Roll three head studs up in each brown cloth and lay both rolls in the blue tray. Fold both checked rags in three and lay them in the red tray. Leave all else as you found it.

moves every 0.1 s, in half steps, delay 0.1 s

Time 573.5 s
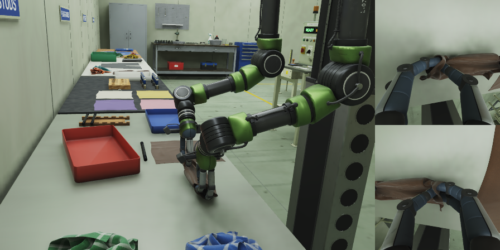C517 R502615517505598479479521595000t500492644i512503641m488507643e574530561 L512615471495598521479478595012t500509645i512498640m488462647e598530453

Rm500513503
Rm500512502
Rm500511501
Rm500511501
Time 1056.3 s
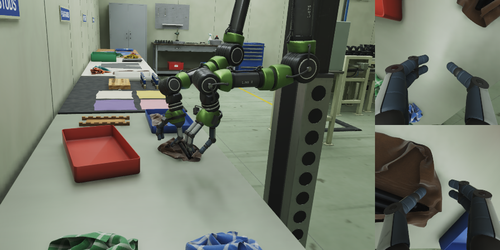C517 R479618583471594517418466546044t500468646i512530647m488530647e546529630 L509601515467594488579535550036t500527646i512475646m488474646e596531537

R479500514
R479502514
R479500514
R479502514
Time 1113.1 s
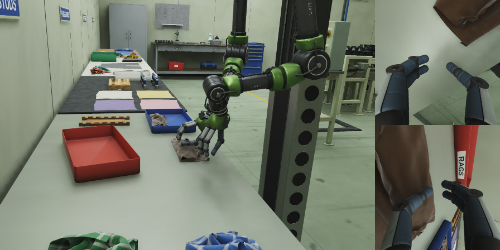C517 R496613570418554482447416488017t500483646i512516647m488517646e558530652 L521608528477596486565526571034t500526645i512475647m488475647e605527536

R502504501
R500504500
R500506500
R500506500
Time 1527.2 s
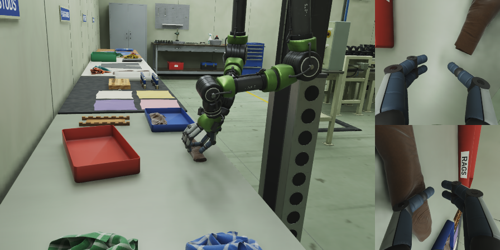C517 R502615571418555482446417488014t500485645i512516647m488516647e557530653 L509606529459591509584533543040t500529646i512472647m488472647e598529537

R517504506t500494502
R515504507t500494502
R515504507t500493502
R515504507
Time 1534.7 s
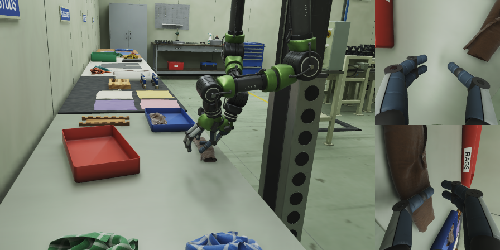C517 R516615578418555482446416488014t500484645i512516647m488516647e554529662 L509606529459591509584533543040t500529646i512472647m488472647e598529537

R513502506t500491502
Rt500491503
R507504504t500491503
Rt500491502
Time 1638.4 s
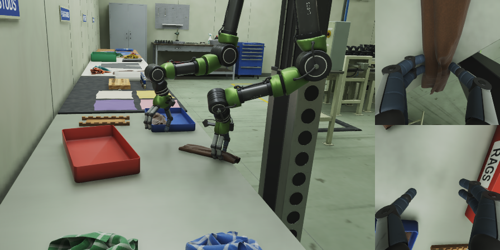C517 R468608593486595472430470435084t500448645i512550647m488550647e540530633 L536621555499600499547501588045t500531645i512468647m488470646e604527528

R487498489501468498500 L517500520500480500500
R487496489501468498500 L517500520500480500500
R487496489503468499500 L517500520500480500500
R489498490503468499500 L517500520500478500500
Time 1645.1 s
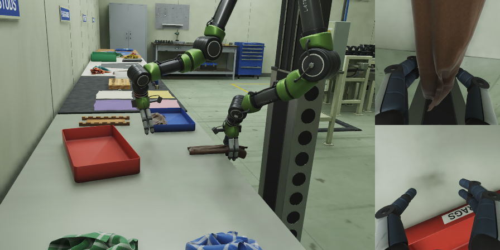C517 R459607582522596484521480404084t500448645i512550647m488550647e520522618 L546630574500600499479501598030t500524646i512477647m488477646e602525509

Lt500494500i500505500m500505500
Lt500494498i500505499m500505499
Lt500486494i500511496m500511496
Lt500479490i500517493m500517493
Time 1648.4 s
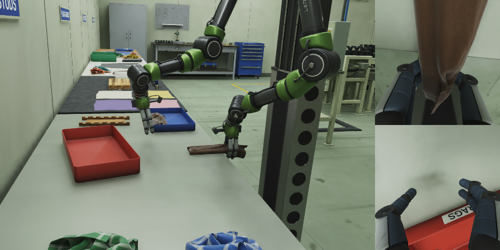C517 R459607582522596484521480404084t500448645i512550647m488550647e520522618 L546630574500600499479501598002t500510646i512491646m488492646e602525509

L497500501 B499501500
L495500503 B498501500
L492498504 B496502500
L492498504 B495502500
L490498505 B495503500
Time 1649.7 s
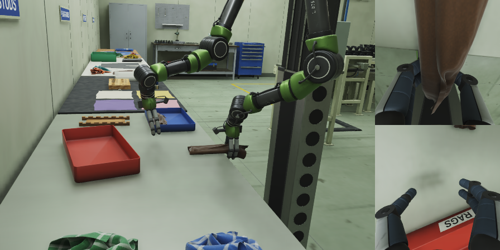C517 R466607580522596484521479404084t500448645i512550647m488550647e528522616 L547630574501600499479501598002t500510646i512491646m488491646e607527512

L467498510 B488507500
L465498510 B487506500
L465498511 B487507500
L462498513 B486507500
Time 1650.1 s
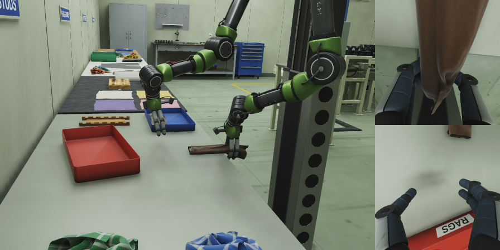C517 R472607578522596484521480404084t500448645i512550647m488550647e533522615 L548630574501600499479501598002t500510646i512491646m488491646e610528514

L462500513 B486508499
L458500512 B485508499
L458498512 B485508500
L458498512 B485508500
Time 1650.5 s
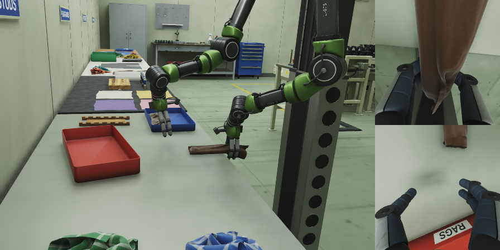C517 R479607577522596484521479404084t500448645i512550647m488550647e542522612 L548630574501600499479501598002t500510646i512491646m488491646e613530517

L458498513 B485508500
L455498515 B485508500
L456498513 B484508500
L455498515 B484508500
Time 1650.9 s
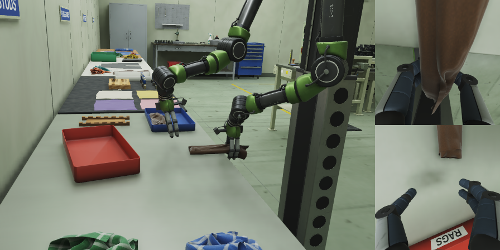C517 R486607575522596484521480404084t500448645i512550647m488550647e547522611 L548630574501600499479501598002t500510646i512491646m488491646e615530518

L456498513 B484508500
L456498513 B484508500
L456498513 B484508500
L456498513 B485508500
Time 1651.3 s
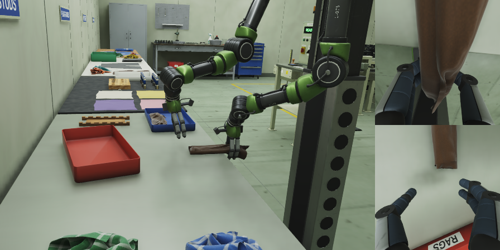C517 R494607573522596484521480404084t500448645i512550647m488550647e556522609 L548630574501600499479501598002t500510646i512491646m488491646e617531520

L458498513 B485508500
L458498513 B485508500
L458498513 B485508500
L460498512 B486508500
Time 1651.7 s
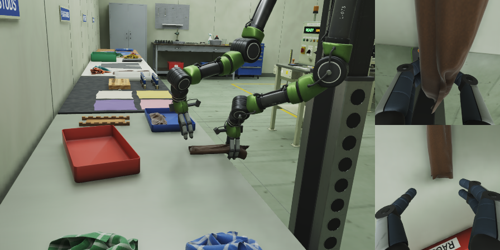C517 R501607571522596484521479404084t500448645i512550647m488550647e563522607 L548630574501600499479501598002t500510646i512491646m488491646e618531522

L460498512 B487507500
L463498511 B487507500
L463498511 B487507499
L465498510 B488506499
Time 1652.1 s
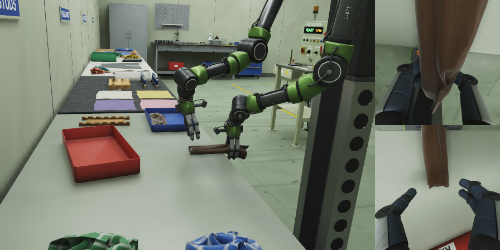C517 R507607569522596484521479404084t500448645i512550647m488550647e569522605 L548630574501600499479501598002t500510646i512491646m488491646e618531523

L468498508 B489506500
L470498509 B489506501
L470498509 B490505500
L472498508 B491504500
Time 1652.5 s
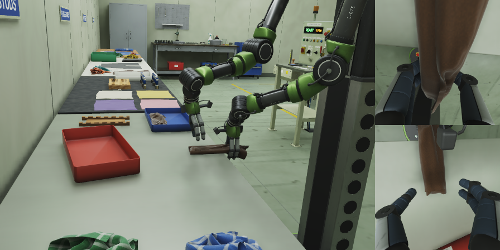C517 R512607568522596484521479404084t500448645i512550647m488550647e573522604 L548630574501600499479501598002t500510646i512491646m488491646e618530524

L476498509 B492504500
L479498508 B492504500
L481498506 B493504499
L484498505 B494503500
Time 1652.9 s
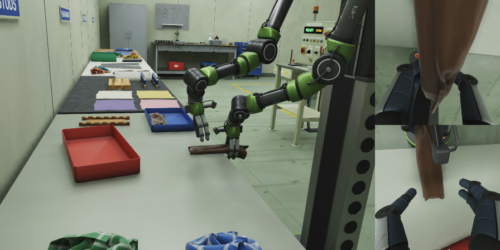C517 R516607567522596484521479404084t500448645i512550647m488550647e578522603 L548630575500600499479501598002t500510646i512491646m488491646e618529525

L486498504 B495503500
L488498504 B496502500
L491498503 B497502500
L493498502
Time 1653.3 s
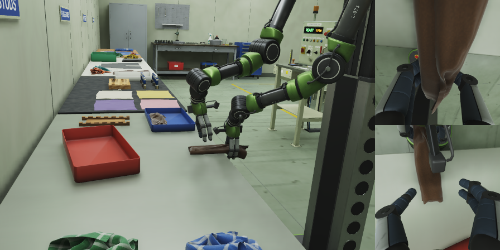C517 R518607567522596484521480404084t500448645i512550647m488550647e579522603 L548630575500600499479501598002t500510646i512491646m488491646e617529526

B499501500
L497498501
hold
hold
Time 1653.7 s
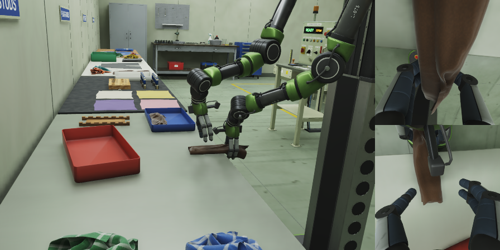C517 R519607566522596484521479404084t500448645i512550647m488550647e580522602 L547630574500600499479501598002t500510646i512491646m488491646e617528526

hold
R498496499501500498500 L502496501
R494494500 L503492499
R490490499502498494500 L503486499
R490490499503498492500 L503480499
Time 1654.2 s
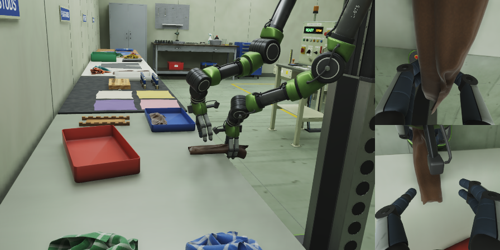C517 R518606566523596484521480404084t500448645i512550647m488550647e578522602 L547629574500600499479501598002t500510646i512490646m488491646e617529526

R494492500503498492500 L503480499
R502496501503498492500 L503480499
R511500504503498492500 L503482499
R517502506504498493500 L502484501
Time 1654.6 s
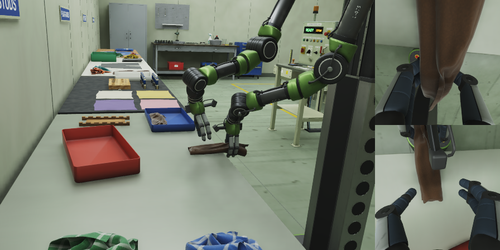C517 R517606566527595486521480404084t500448645i512550647m488550647e576520600 L547627574500600499479501598002t500510646i512490647m488491646e619529525

R519502506 L502486501499500504500
R519502506503500497500 L504490501497500508500t500499499
R519502506503500499500 L510492501496502511500
R519500506503500499500 L516494503493502515500
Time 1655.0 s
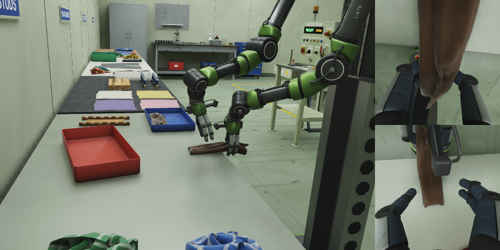C517 R519606567529595488521481404084t500448645i512550647m488550647e576520600 L547625574498600498479502598004t500511646i512489647m488491646e620529524

R519502506503500499500 L522496505492504516500
R519502506 L522496505492504516500
R519502506503500499500 L524498504494504517500
R518500504 L522496503495502515500
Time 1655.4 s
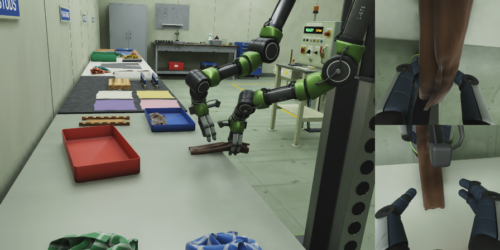C517 R522607568530595489521482404084t500448645i512550647m488550647e578521601 L550625575490599494480504598004t500511646i512489647m488491646e625530523

R518502504503500499500 L524498504495502515500
R520502504 L522496505495502515500
R519502506503500499500 L524498504495502515500
R519502506 L524498504495502515500
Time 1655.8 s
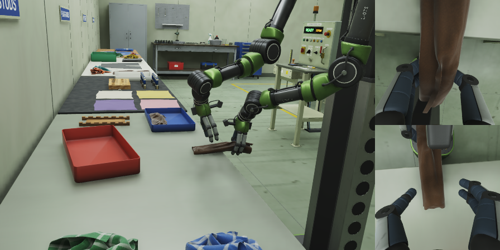C517 R525607569531595490521483404084t500448645i512550647m488550647e580522602 L553625575482598492481505598003t500511646i512489647m488491646e630531520

R518500504503498499500 L525498506495502515500
R518500504 L527498507495502515500
R516500501 L523496506496502513500
R514502502 L520496504496502511500
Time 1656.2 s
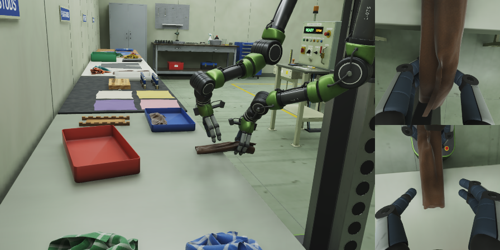C517 R527607570531595491521484404084t500448645i512550647m488550647e581523602 L556625576474596489482506598004t500511646i512489647m488491646e634531518

R510500501
L508496503
hold
hold
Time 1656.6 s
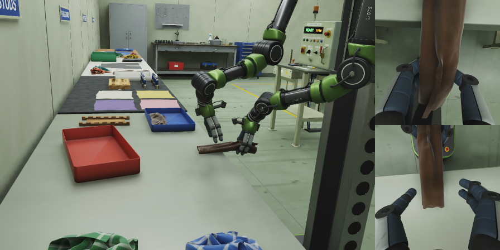C517 R528608570531595492522484404084t500448645i512550647m488550647e583524603 L558625576471595488482507598004t500511646i512489647m488491646e636531517

hold
R506500502 L506498502
R510500501503500499500 L508498503499500502500
R516502503 L514498502
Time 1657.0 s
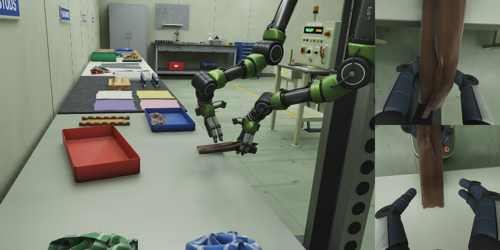C517 R529608570532595492522484404084t500448645i512550647m488550647e583524603 L558625576471595488482507598004t500511646i512489647m488491646e637531516

R520502504 L516498503499502504500
R523502506503500499500 L520498504499502504500
R523502506 L520498504498502506500
R524502504504500499500 L520498504
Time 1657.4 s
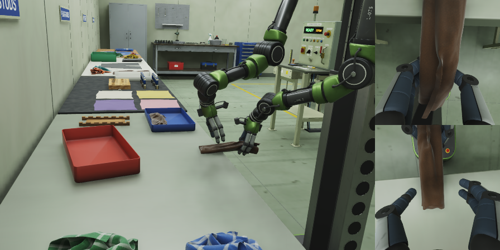C517 R531608570532594493522485403084t500448645i512550647m488550647e584524603 L560625577469594488483507598004t500511646i512489647m488491646e638531516

R524504504 L520498504498502506500
R524504504 L520498504
R525504506503500499500 L520498504499502504500
R525502506503500499500 L520498504499502504500
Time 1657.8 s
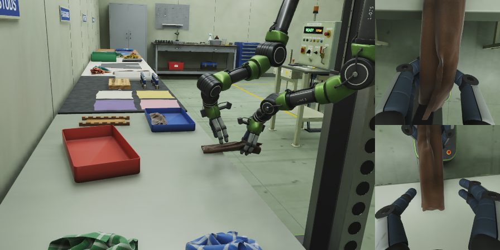C517 R535609571533594495522487403084t500448645i512550647m488550647e587526605 L563625578466593487483507598004t500511646i512489647m488491646e639531514

R525502506504500499500 L520498504
R524502504 L518498504501502504500
R524504504 L517498506
R524504504502500501500 L517498506
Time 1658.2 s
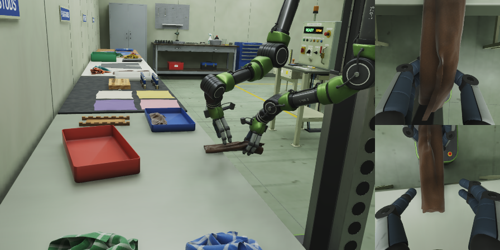C517 R539609572533594496521489403084t500448645i512550647m488550647e590526606 L565625578465593488484507598004t500511646i512489647m488491646e640531513

R525504506 L518498504499502502500
R525502506502500501500 L516496503
R523502506 L516496503499502504500
R524504504504500501500 L518496504
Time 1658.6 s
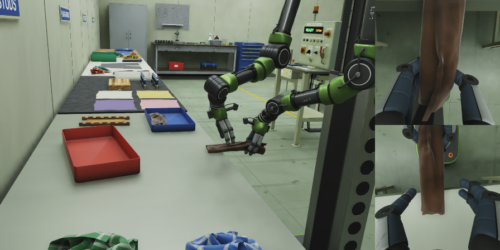C517 R542610573533595497522490403084t500448645i512550647m488550647e592527607 L567625579464593488485507599004t500511646i512489647m488491646e641531512

R524504504 L518498504
R522502505 L514498502
R518502504 L511498504
hold
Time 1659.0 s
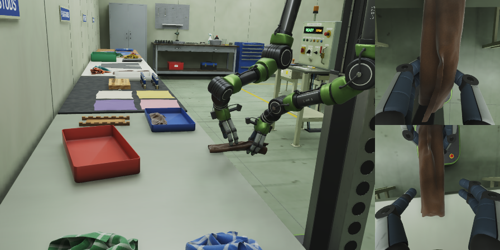C517 R545611573532595499522491403084t500448645i512550647m488550647e594528608 L570625579463592488485507599004t500511646i512489647m488491646e642531511

hold
hold
hold
R504504501502502501500
R506508502 L504498499501500503500
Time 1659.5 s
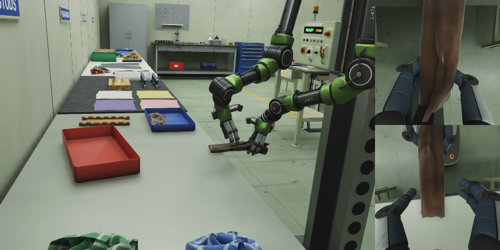C517 R546611573532595499522491403084t500448645i512550647m488550647e595528609 L570625579463592488485507599004t500511646i512489647m488491646e642531511

R508516503504502501500
R508522503506502502500 L506498500
R508526503506502502500 L506498502
R508526503506502502500 L506498502
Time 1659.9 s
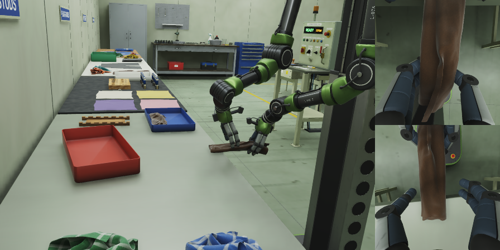C517 R547614574532595500520494402084t500448645i512550647m488550647e595528608 L570625579462592488485507599004t500511646i512489647m488491646e642531510

R506526502506502502500 L506500502
R506526502506502502500 L506500502502502501500
R504524501506502502500 L508500501
R504524501506502502500
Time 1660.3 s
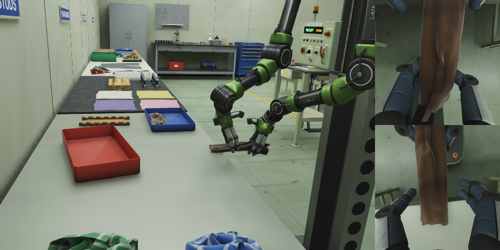C517 R547618574531595503519497402084t500448645i512550647m488550647e593527606 L571626579462592489485506599004t500511646i512489647m488491646e642531510

R504524501505502504500 L508498501
R502522501
R502518501503502503500 L506498502
R502514501 L506498502502500501500
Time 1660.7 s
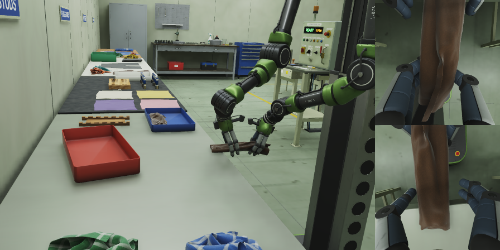C517 R547622574530595505518500402084t500448645i512550647m488550647e591526604 L572626579462592489486506599004t500511646i512489647m488491646e642531510

hold
R502504501
hold
hold
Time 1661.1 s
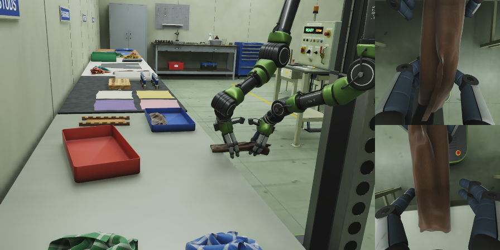C517 R548623574529595506518500402084t500448645i512550647m488550647e590526603 L572626580462592490486505599004t500511646i512489647m488491646e642531509

R502502501
R501504503499500502500
R501508503
R501512503
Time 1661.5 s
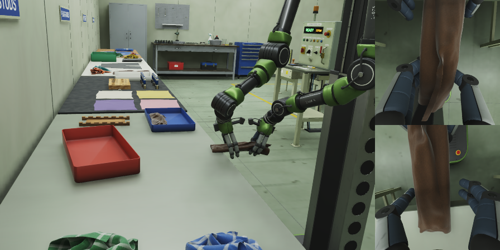C517 R547624574529596506518500402084t500448645i512550647m488550647e590526603 L572626580462592490486505599004t500511646i512489647m488491646e643531509

R501516503499500502500
R499516502
R499516504499500502500
R501516504499500502500
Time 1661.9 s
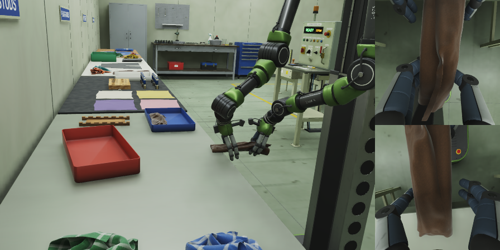C517 R547626575528596505518500402084t500448645i512550647m488550647e589526602 L572626580462592490486505599004t500511646i512489647m488491646e643531509

R501514503
R501512503499500502500
hold
hold
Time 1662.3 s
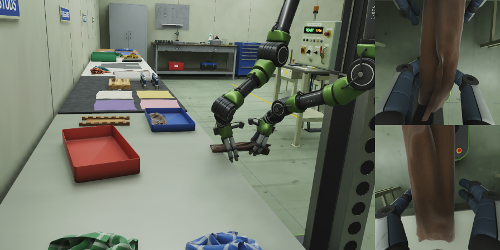C517 R547629575527596505518500402084t500448645i512550647m488550647e588525601 L572626580462592490486505599004t500511646i512489647m488491646e643531509

hold
hold
Rt500508500i500492500m500492500
Rt500512500i500488500m500488500
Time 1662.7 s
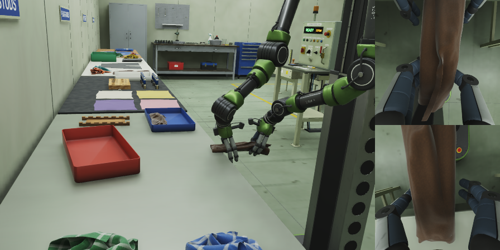C517 R547629575527596505518500402081t500450646i512549647m488549647e588525601 L572626580462592490486505599004t500511646i512489647m488491646e643531509

Rt500512500i500488500m500488500
Rt500512500i500488500m500488500
Rt500512500i500488500m500488500
Rt500512500i500488500m500488500
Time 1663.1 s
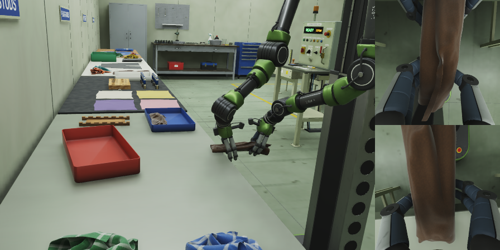C517 R547629575527596505518500402051t500466646i512533647m488534647e588525601 L572626580462592490486505599004t500511646i512489647m488491646e643531509

Rt500512500i500488500m500488500
Rt500512500i500488500m500487500
Rt500512500i500488500m500487500
Rt500512500i500488500m500488500
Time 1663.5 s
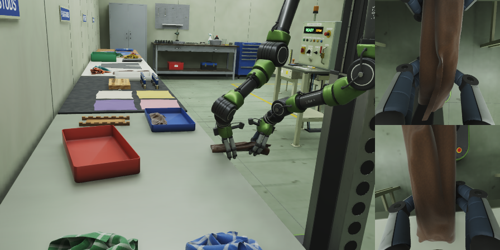C517 R547629575527596505518500402025t500478646i512521647m488521647e588525601 L572626580462592490486505599004t500511646i512489647m488491646e643531509

Rt500506498i500495499m500495499
Rt500503500i500497500m500496500
Rt500505498i500496498m500496498
Rt500513495i500490496m500490496
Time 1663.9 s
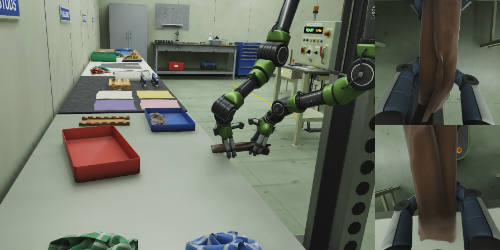C517 R547629575527596505518500402008t500486645i512513646m488512646e588525601 L572626580462592490486505599004t500511646i512489647m488491646e643531509

Rt500520490i500485493m500485493
Rt500516492i500488495m500488495
Rt500508496i500493498m500493498
Rt500504498i500496499m500496499
